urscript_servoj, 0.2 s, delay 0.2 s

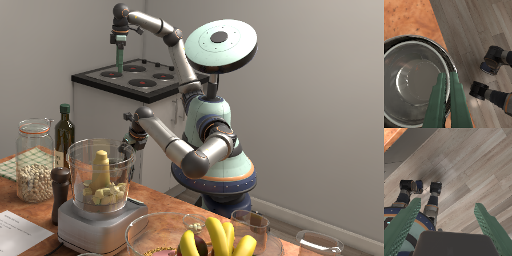R joints 163 24 -138 69 -31 110 -153, 382 -232 1310, 0 0 -100, 0 -100 0, 80. L joints 99 61 -78 125 -75 79 6, 377 150 1058, 17 -38 -91, -86 -50 5, 5. Torso joints 338. Camera 601 1964 1901, -23 -91 -36, -97 21 8
servoj([2.8459, 0.4215, -2.4136, 1.2077, -0.5455, 1.9286, -2.6741]) # right
rq_move(0) # right
servoj([1.7287, 1.0679, -1.3663, 2.1732, -1.3043, 1.3716, 0.1104]) # left
rq_move(239) # left
set_torso([0.338])

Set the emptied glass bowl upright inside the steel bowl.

servoj([1.7271, 1.0677, -1.3670, 2.1750, -1.3067, 1.3702, 0.1117]) # left
rq_move(185) # left
